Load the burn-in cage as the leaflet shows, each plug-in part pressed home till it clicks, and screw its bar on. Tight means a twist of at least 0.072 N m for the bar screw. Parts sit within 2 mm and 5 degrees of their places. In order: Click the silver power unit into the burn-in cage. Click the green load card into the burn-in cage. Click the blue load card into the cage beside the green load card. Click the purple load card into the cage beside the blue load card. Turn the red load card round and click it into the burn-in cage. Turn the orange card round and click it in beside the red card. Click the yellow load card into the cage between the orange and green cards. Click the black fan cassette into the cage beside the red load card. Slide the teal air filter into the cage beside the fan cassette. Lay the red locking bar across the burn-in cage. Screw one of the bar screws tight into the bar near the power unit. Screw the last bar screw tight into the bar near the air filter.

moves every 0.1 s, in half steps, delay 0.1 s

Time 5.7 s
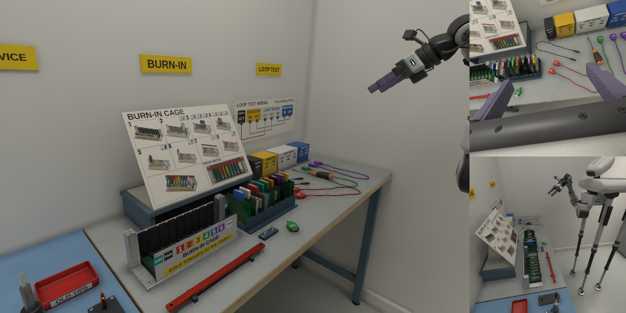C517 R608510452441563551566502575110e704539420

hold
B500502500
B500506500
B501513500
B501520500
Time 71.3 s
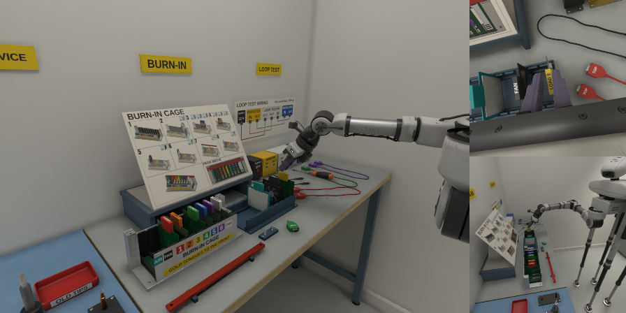C517 R545583473459581542571499571015e647536401

R499530498
R499522498
R499512498
hold
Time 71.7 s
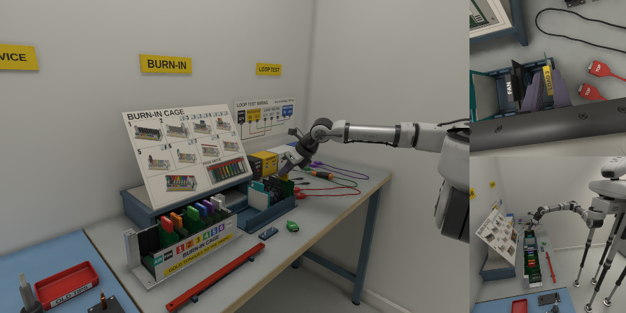C517 R545589473459581542571499571015e647538401

hold
R500500500500500500485
hold
hold
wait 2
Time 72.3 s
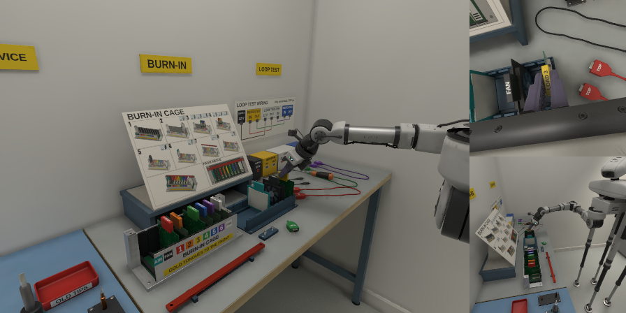C517 R545589473459581542571499571009e647538401

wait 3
R500482500
R499460498
R499428498
R499402498
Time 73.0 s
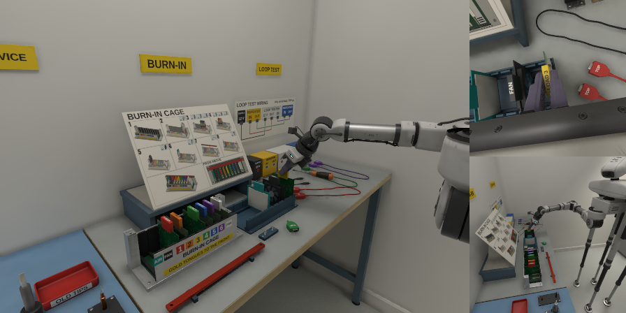C517 R545582473459581542571499571009e647535401

R500386500
R496384497
R481398483
R465416465
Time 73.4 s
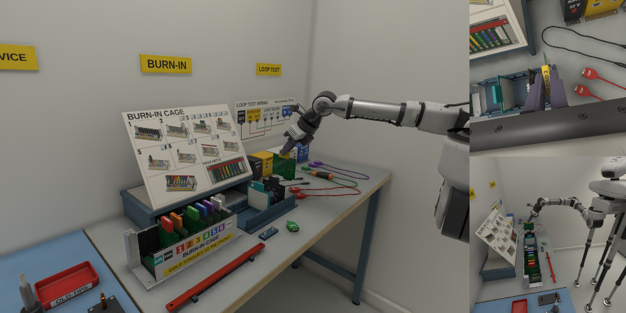C517 R544559472459581542571499571009e644524400

R440452441
R423484426
R415502416
R415504416
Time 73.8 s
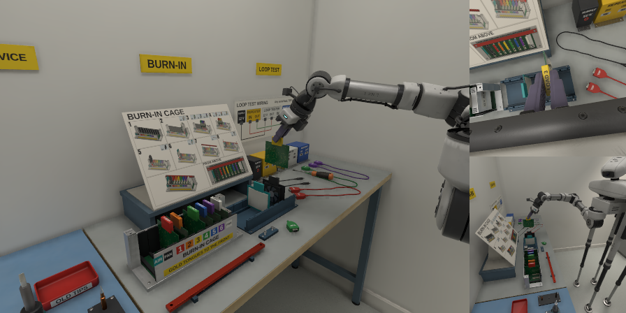C517 R532553460459581542571499570009e638516402

R415502416e448498531
R415504416e441504534
R415504416e433496532
R415502416e423500533
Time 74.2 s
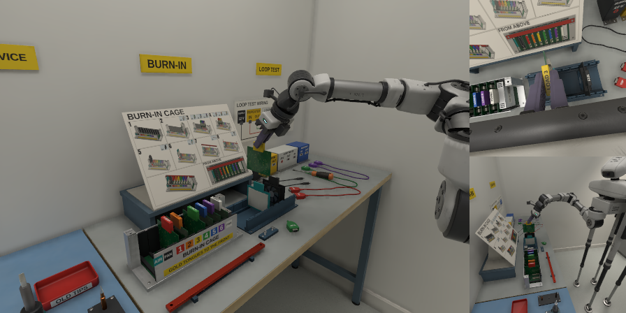C517 R515554443459581542571499570009e627514407

R417502415e415504533
R415504416e411500529
R415502416e402508529
R414502415e396508523
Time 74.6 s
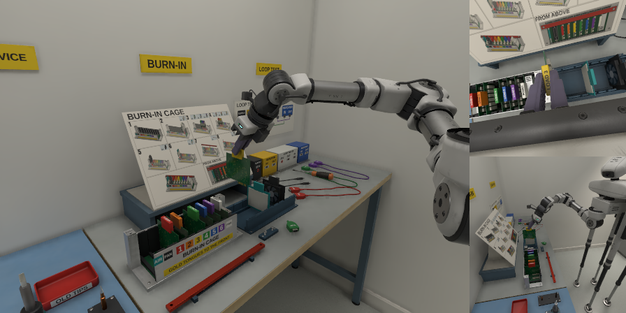C517 R496554424459580543571499570009e609515414

R415502416
R416502418e392488502
R417502415e386510504
R419508419e385518499
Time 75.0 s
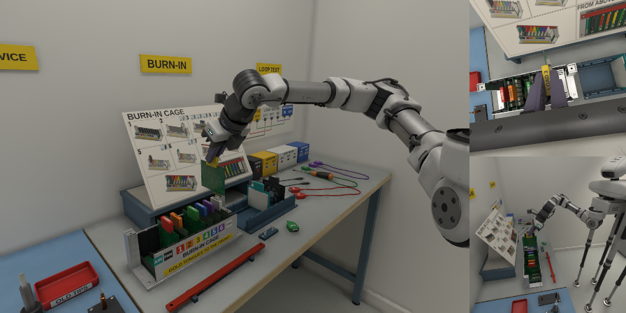C517 R480555409459580543571499570009e586515415

R432532435
R452554454
R477560474
R492548490
